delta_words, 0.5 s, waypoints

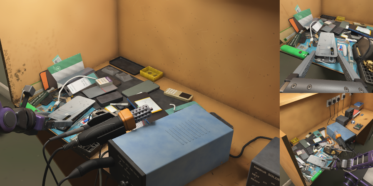R -249 684 911, 39 54 74, 88 0 -47, 75. Camera 1493, 0 54 84, 100 -1 0

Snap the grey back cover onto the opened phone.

R up 1 open 5
